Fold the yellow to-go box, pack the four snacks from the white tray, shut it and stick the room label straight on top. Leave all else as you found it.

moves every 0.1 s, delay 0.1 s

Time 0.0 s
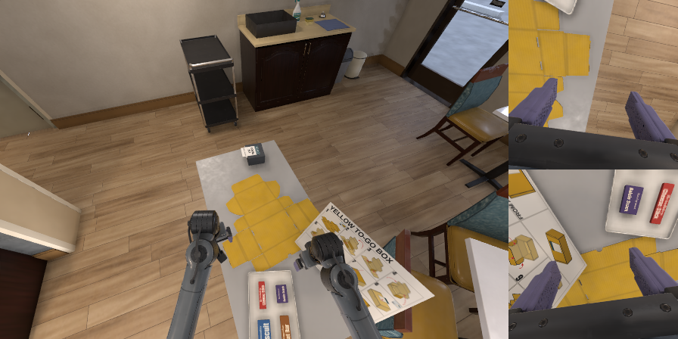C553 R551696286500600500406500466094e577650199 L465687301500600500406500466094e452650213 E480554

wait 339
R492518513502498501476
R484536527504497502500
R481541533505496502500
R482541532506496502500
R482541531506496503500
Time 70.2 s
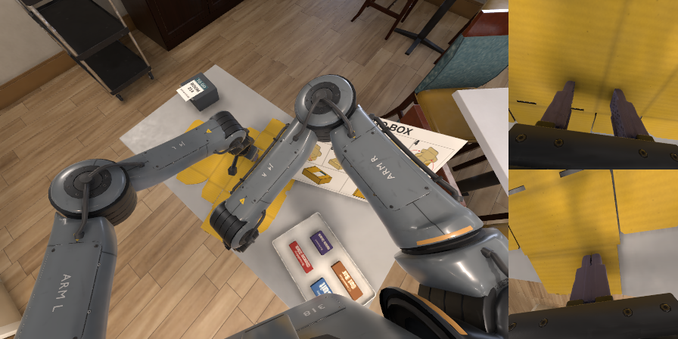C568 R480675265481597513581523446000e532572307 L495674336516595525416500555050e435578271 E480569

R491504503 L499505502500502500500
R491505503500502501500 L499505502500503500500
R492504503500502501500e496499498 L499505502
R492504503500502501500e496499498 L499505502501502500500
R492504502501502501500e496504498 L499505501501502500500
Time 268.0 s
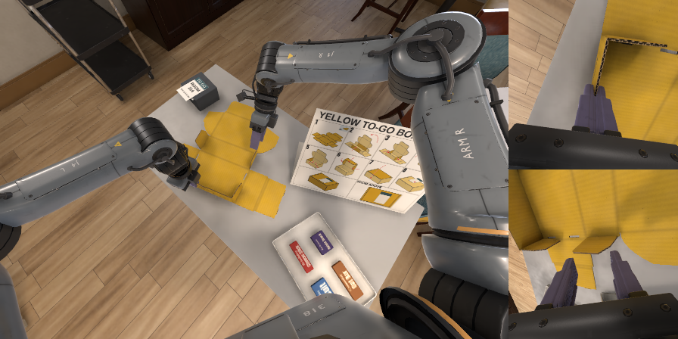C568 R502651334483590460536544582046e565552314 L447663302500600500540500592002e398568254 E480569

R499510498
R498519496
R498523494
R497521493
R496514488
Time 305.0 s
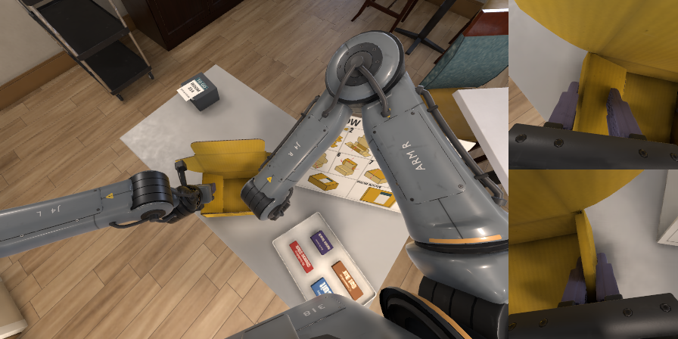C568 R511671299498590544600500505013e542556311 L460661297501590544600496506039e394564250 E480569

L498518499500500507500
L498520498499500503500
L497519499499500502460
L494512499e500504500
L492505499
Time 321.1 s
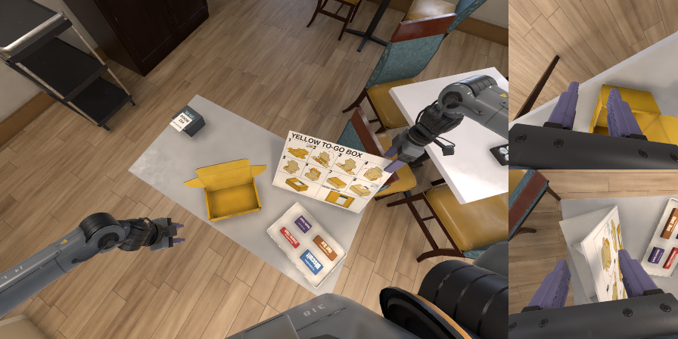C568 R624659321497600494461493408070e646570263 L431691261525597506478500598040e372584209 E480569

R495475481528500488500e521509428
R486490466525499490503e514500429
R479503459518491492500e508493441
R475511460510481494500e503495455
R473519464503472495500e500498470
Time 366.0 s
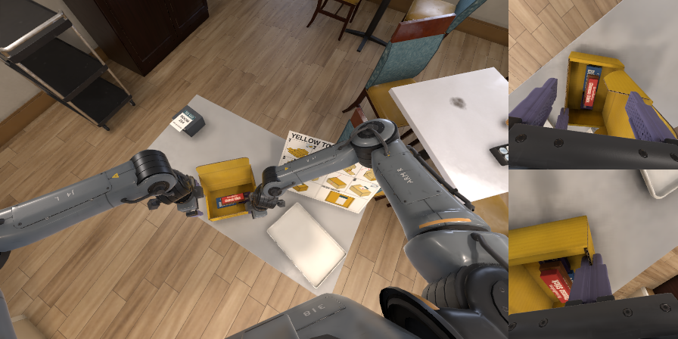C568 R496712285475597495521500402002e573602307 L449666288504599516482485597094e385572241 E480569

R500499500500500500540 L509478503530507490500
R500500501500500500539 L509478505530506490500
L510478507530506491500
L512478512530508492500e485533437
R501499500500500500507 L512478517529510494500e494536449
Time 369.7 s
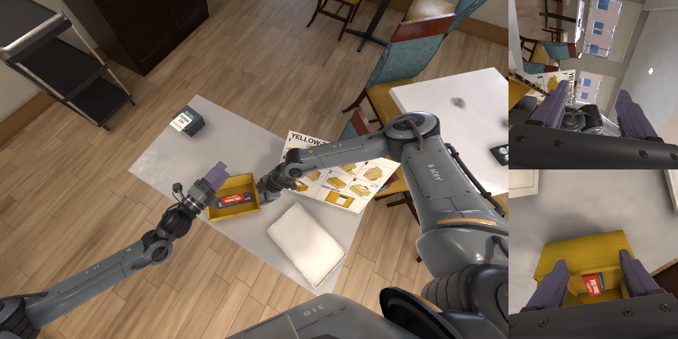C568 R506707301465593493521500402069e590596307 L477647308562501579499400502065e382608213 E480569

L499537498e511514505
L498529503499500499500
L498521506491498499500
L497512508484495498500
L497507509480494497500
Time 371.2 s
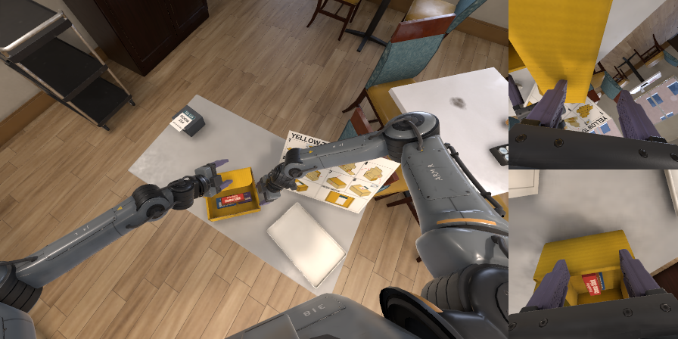C568 R506707301465593492521500402069e589596307 L475669316548571552482450585069e386597233 E480569

L501516501469497503500
L501516499470497502500e530488540
L502514497475498501473
L502509498486500501500
L501505499
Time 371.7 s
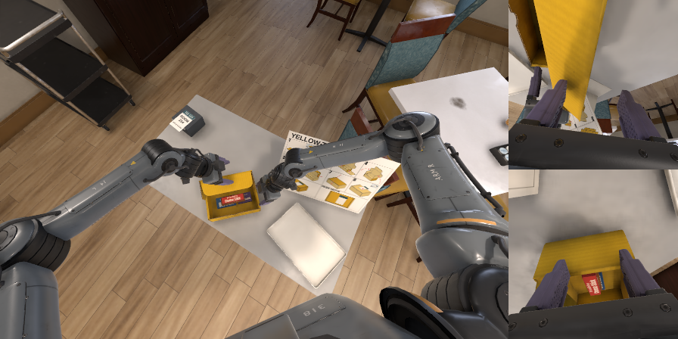C568 R506707301465593492521500402069e589596307 L475674316544589516480493598070e399591250 E480569

hold
hold
hold
L501503497500500500500
L503506490500500502500
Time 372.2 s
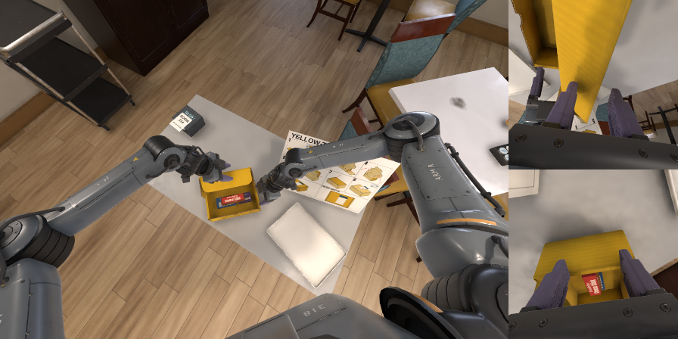C568 R506707301465593492521500402069e589596307 L476675315543589515480493598042e400591250 E480569

L504509483500500504500
L505510479499500505500
L505510479499500506504
L506515478498500510500
L506519476497499515507
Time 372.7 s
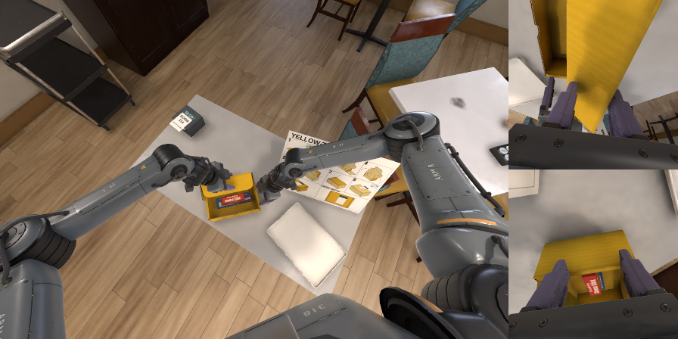C568 R506707301465593492521500402069e589596307 L478680304529595513480493598047e401593251 E480569

L506523477497499517500
L506523480497499516500
L504516487498499510500
hold
L500503498
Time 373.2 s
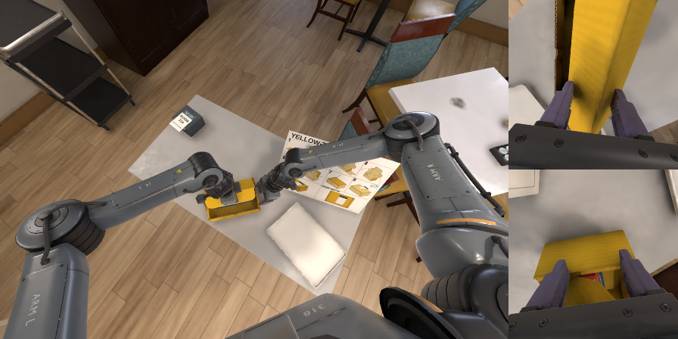C568 R506707301465593492521500402069e589596307 L480687298510599511479491597051e411594257 E480569

L500503498499501500500
hold
hold
L501511495508499508500e511502505
L502519490516498516500
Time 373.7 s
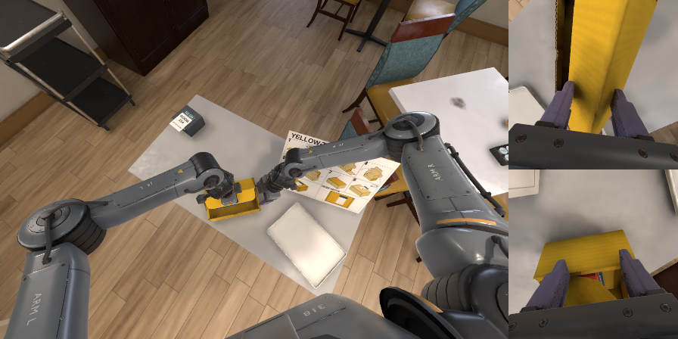C568 R506707301465593492521500402069e589596307 L480689297504599516480485597050e413595258 E480569

L504522488521499513500
L503522489523500507500
L503523490523500505497
L502521492519500504510
L501512492503500500505
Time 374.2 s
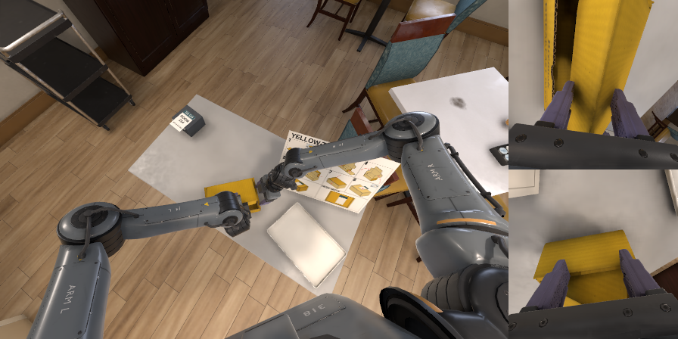C568 R506707301465593493521500402069e589596307 L481700292489584553483445582051e419604257 E480569

R502507499500500498461 L501505492487501497500e497499499
R510491501501500496500 L501502491480501496500e498496501
R520472502501501494500 L501502493478500496500
R523459504501501494500 L502505492475500495500
R522460504501501494500 L502507493473500494500
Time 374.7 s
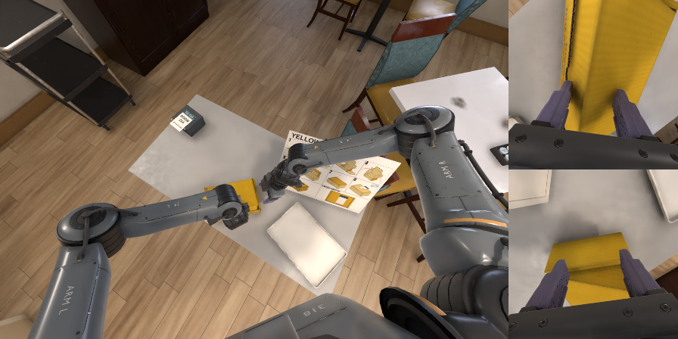C568 R514695302472596495520500402049e595588308 L482702288496598518481482596056e419603257 E480569

R513475502501500496500 L502509494478500495500
R504492500500500498500 L502510495487500497500
R500500498 L501511496494500499500
L500510498
L500507499
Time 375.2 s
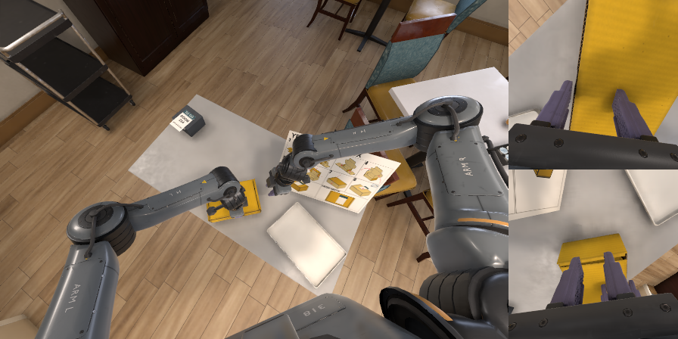C568 R516691302474597495520500402030e598584308 L482706286500600500480500598056e422604258 E480569

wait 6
R500501499
hold
hold
hold
R495482493502486498500e491484507 L499476500
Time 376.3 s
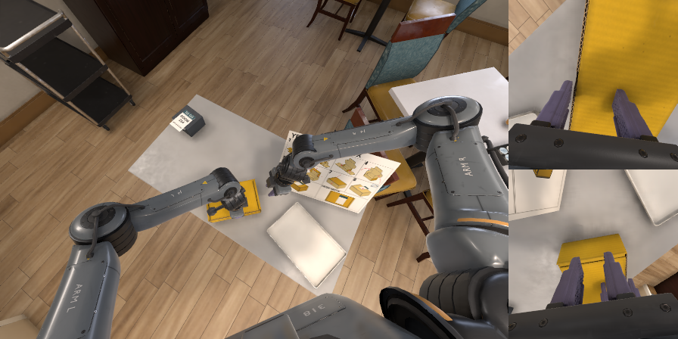C568 R516691302475597495520500402030e598584308 L482707286500600500480500598056e423605258 E480569

R490463486504471497500e482473511 L497453502500499499474e485470508
R487456485506467497500e479470511 L487452512500493494500e471469500
R489457483505466496500e476470510 L479463517499486488500e458481485
R489457483505466496500e473468508 L470474522499480482500e449491471
R488457484505466496500 L465480529500477478500
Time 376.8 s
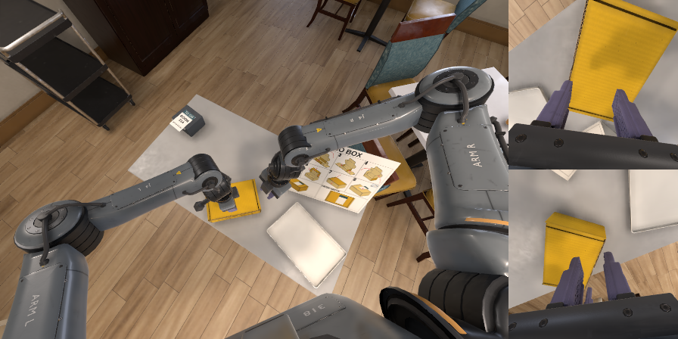C568 R510666293486599492576506435030e586568313 L472685294521598502458507591041e405593253 E480569

R489457484505466496500 L462483531501475477500
R489457484505467496500 L460484532501474477500
R489457484505467496500 L460483532501475477500
R488457485505466496500e470462496 L459483533501475477500
R489458485505467496500e471458492 L459483533501475477500
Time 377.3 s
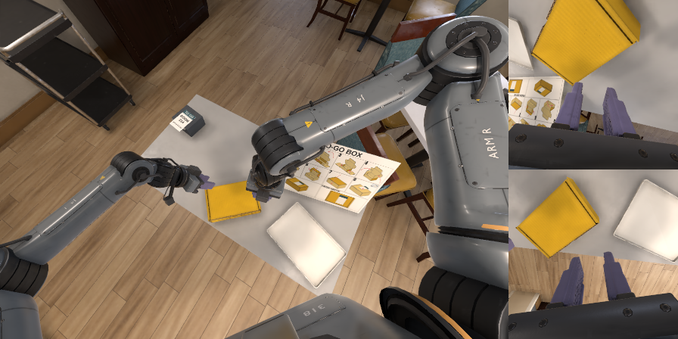C568 R504645285496600496599504488030e571549314 L452676310552583519430529566030e386596233 E480569

R490460486505469496500e472452486 L459482534501475477500
R494476492502481497500e483466488 L458482534501475477500
R498493497500494499500 L457482534501475477500
L457482533501475477500
R500500500 L457482534501475477500
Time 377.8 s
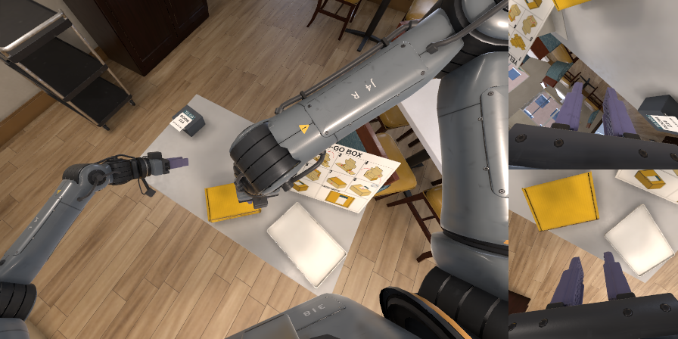C568 R501634281500600500598500518030e563535309 L429666329567556549427561531030e383601223 E480569

L456482534500474477500
L455482534500475477500
L454482533501475478500e508514500
L453482533501474478500e510514502
L453482533501474477500e513514506
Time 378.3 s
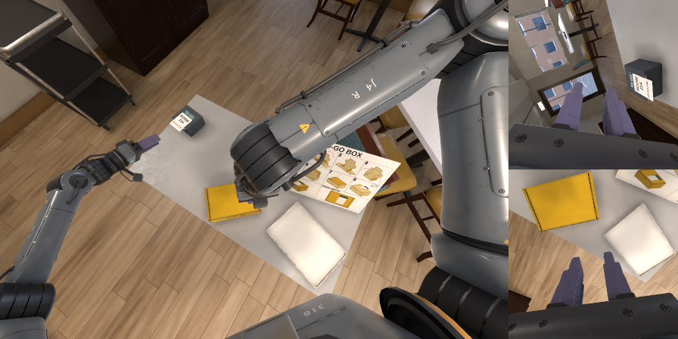C568 R501634281500600500598500517030e563535309 L404656348554528579452588501030e387609222 E480569

L453483533501474477500
L452483533501474478500
L455485530500476479500
L473491519500485487500
L492497507
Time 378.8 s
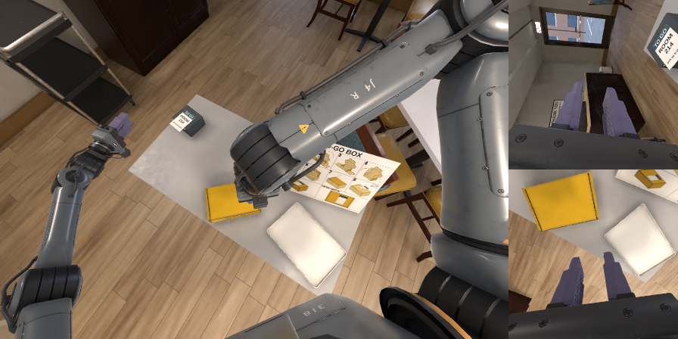C568 R501634282500600500598500517030e563536309 L381648363525513596491599489030e395614229 E480569

hold
L501499501500500500500
hold
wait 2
L501500500
L502500500
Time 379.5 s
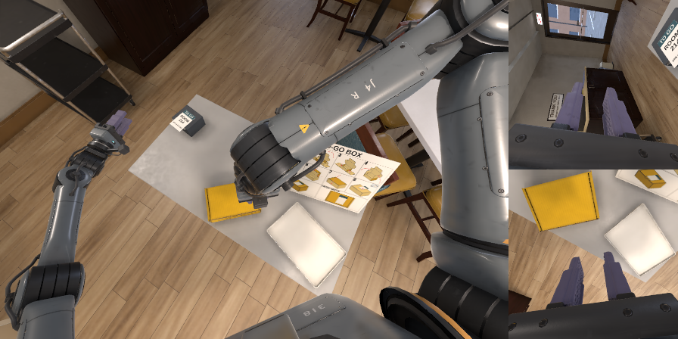C568 R501634281500600500598500517030e563536309 L380648363524513596491599489030e395614230 E480569

hold
hold
hold
B503496500
B510487500
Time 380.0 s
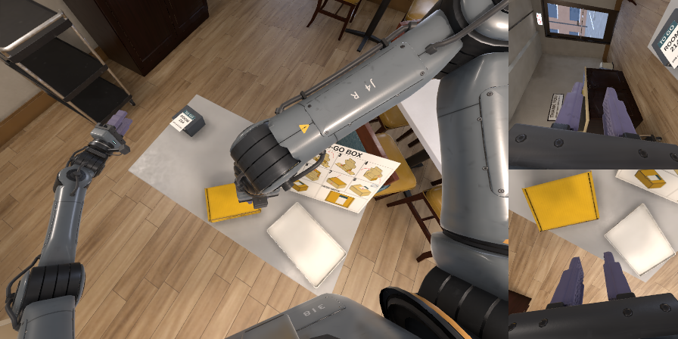C568 R501634281500600500598500517030e563536310 L381648363524513596491599489030e395614229 E480569

B520475500
B526467500
B525467500
B519475500
R499501498 B509489500
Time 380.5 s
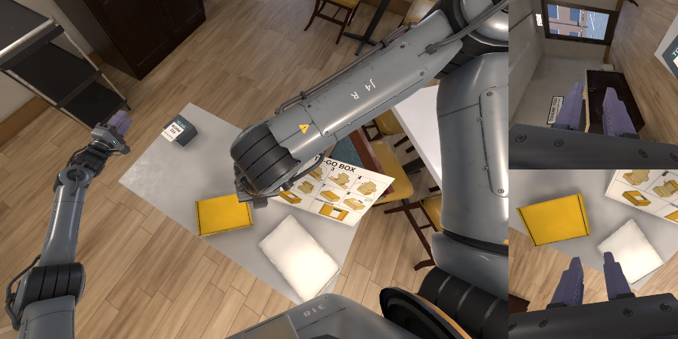C568 R502634282500600500598500517030e563536309 L381648364524512596491599489030e395614229 E480569

hold
hold
hold
L501500501
hold
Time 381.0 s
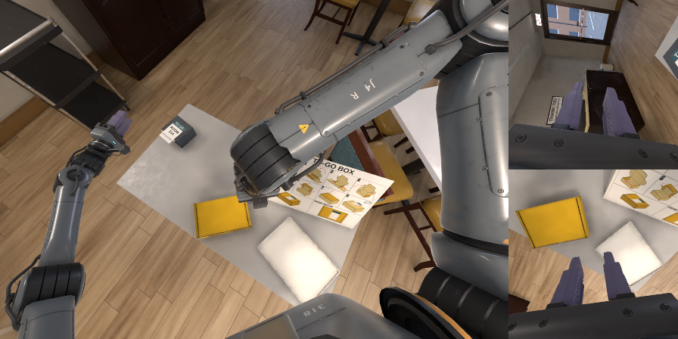C568 R501634281500600500598500517030e563536309 L381648363524513596491599489030e395614229 E480569

hold
hold
R500501500 L500501500
R500504500e500504500 L500504500e500504500
R500509500e500510500 L500509500e500510500
R500514500e500515500 L500515500e500515500
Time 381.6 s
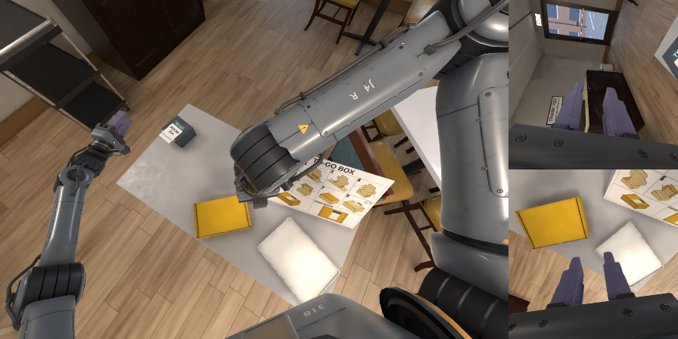C568 R501634282500600500598500517030e563536310 L381648363524513596491599489030e395614229 E480569

R500519500e500518500 L500519500e500519500
R500523500e499522500 L500522500e501521501
R500526500e498525501 L500526500e502521502
R500524500e499523501 L500524500e501521501
R500522500e500521500 L500522500e501521500
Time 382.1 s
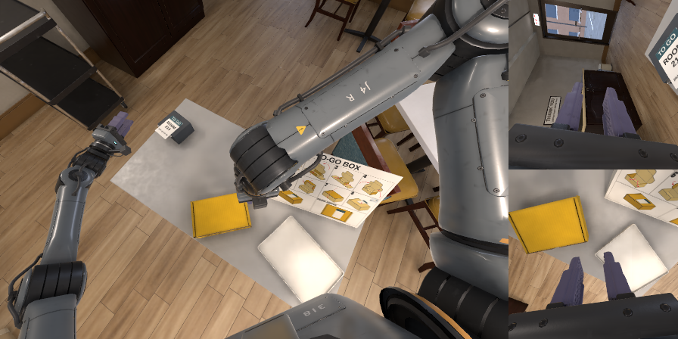C568 R501636282500600500599500517030e563537310 L381650363524513596491599489030e396614230 E480569

R500519500e501520500 L500520500e500521499
R500519500e501520500 L500520500e499521499
R500522500e500521500 L500522500e500521500
R500521500e500521500 L500521500e500521500
R500520500e500521500 L500520500e500521500
